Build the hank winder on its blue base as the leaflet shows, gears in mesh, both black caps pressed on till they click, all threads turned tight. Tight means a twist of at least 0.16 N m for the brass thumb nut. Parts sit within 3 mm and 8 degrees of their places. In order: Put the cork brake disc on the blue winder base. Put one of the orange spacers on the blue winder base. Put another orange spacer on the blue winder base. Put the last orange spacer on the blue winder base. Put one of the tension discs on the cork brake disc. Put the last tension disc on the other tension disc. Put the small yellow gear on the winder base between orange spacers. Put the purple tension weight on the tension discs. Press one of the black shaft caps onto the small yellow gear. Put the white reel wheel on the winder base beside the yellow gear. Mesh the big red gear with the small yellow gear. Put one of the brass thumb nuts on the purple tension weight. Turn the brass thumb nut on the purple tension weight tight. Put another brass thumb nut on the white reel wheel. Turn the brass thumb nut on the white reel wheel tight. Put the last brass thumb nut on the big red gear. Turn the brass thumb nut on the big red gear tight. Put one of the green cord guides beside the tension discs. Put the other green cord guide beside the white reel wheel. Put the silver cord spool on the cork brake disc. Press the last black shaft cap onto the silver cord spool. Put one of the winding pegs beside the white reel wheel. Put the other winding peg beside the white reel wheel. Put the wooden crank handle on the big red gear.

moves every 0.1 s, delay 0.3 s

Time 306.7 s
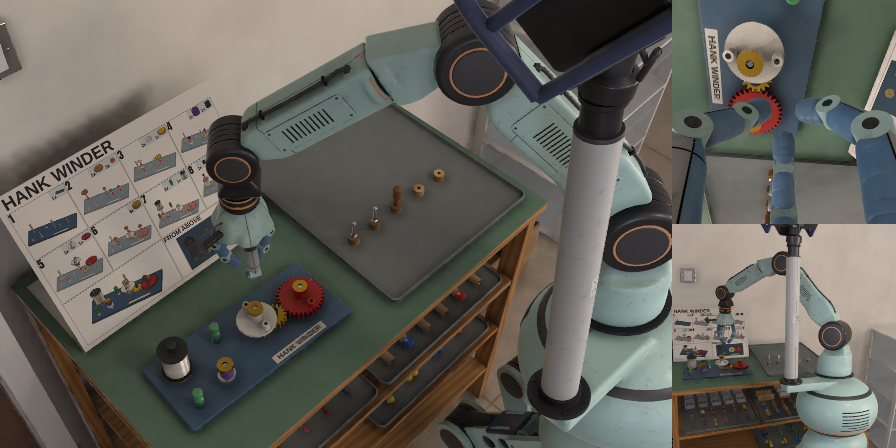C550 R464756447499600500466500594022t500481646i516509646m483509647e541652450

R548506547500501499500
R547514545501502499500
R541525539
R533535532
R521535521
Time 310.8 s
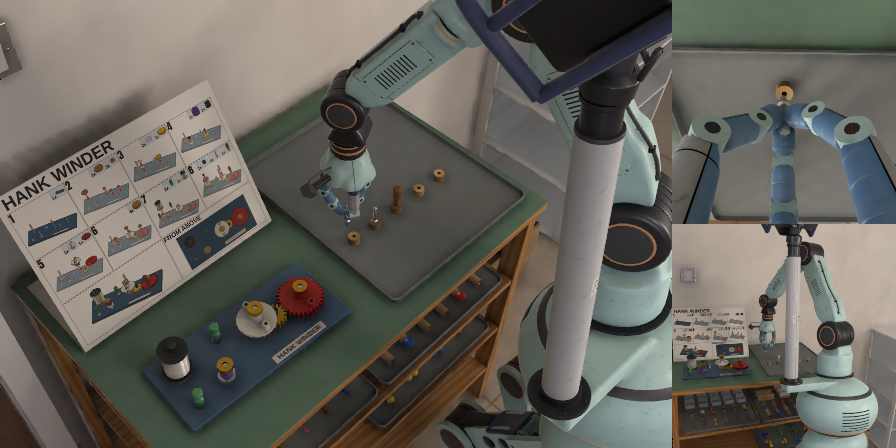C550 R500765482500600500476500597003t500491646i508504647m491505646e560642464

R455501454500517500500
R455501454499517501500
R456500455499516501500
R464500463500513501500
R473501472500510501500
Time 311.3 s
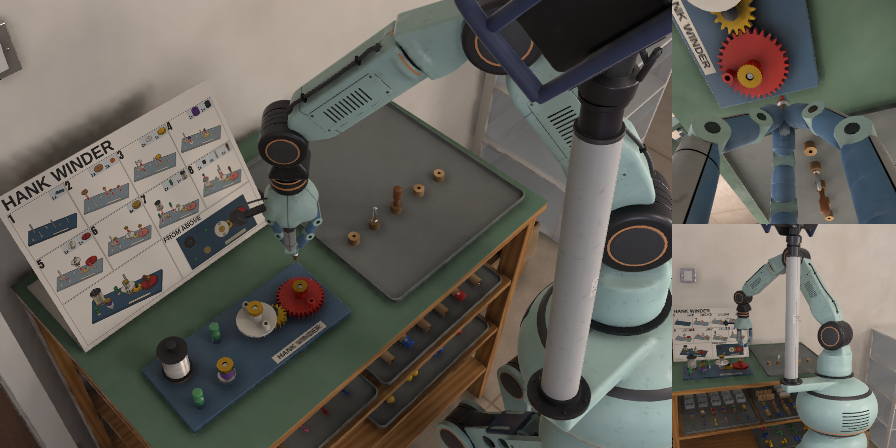C550 R477761457501600501506499600003t500491646i508504647m491505646e547648455

R485504484499506501500
R493507493499503500500
R498505499
R500502500500500501500
hold
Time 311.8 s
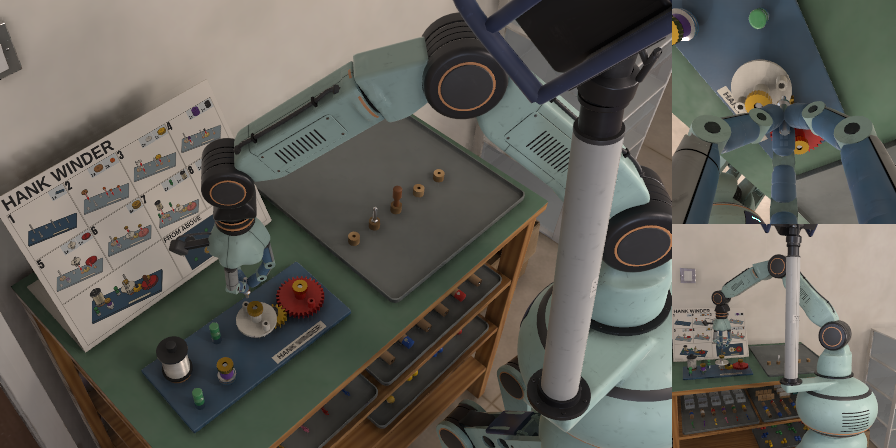C550 R460762439500600500527500596003t500491646i508504647m491505646e536657446

hold
hold
R500502501501500500500
R500504501502500499500
R500505500
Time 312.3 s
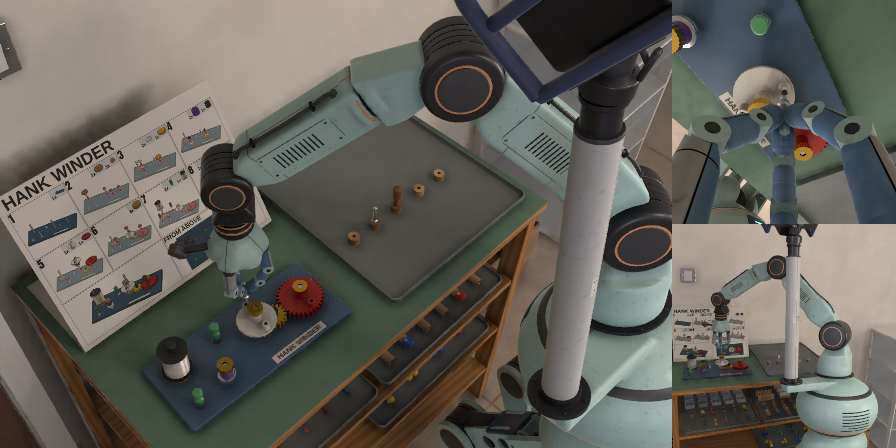C550 R459763439500600500528500596003t500491646i508504647m491505646e535658446

R500505499501500500500
R500505500501500500500
R500504500
R500504500
R500504500
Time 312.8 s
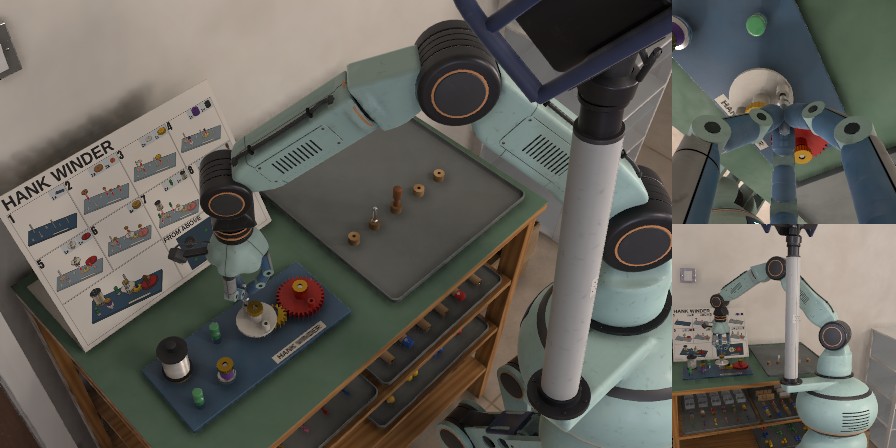C550 R459766439500600502528498596003t500491646i508504647m491505646e534659446

R500503500
R500503500
R500504500
R500504500
R500504500
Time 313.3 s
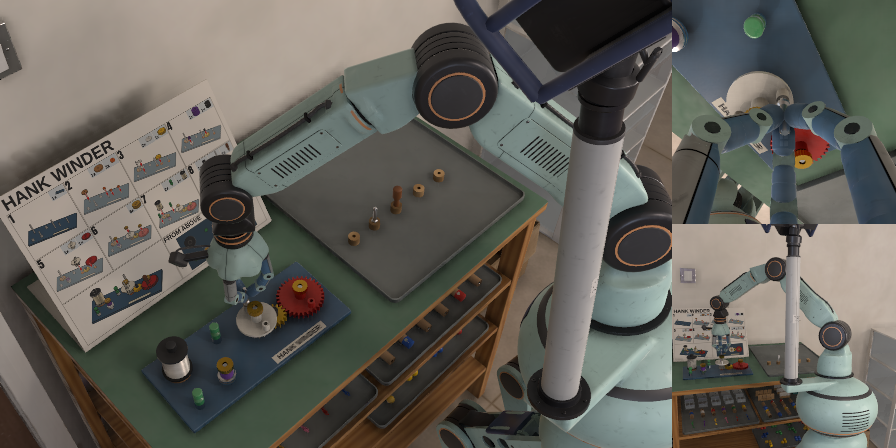C550 R459768439501600503528497596003t500491646i508504647m491505646e533660446

R500504500
hold
R500500500
hold
hold
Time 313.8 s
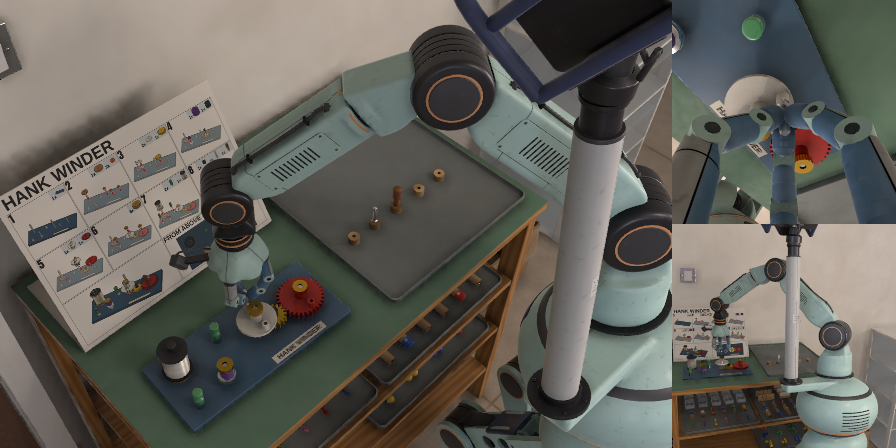C550 R459769439500600503528497596003t500491646i508504647m491505646e533661446

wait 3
R500500500t500504498i494496497m506497497
R500499500t500501500i499500500m501500500
R500498500t500498500i502501500m498501500
R500497500t500496500i503502500m497502500
R501490500t500494499i505503499m496502499
R503483502500499500500t500495500m496502500
R510480509500496500500m498501500
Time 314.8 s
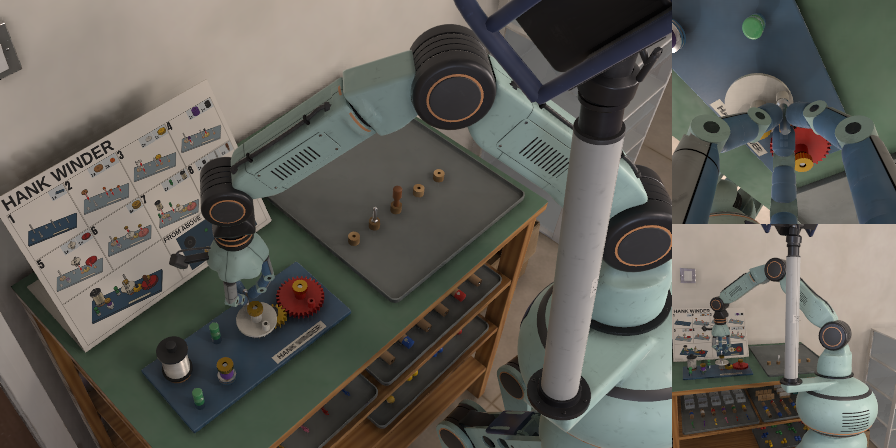C550 R459769439501600503528497596007t500489647i510505647m489506647e533661446

R518482519500492500500
R529489530499488500500
R537496538499485499500
R541499542499483499500
R543500543500483500500
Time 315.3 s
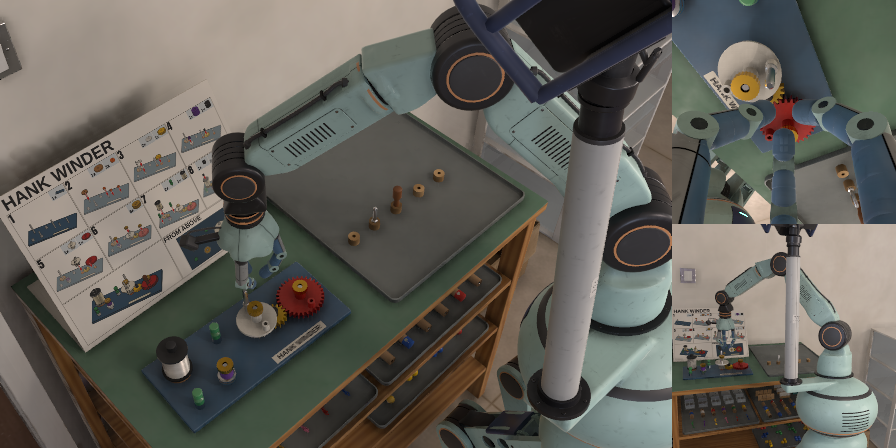C550 R465760445500600502520498598016t500484646i514508646m486508646e539654448

R543500544500483500500
R543500543500482499500
R543500543499482499500
R542500543499483499500
R542503543500483499500
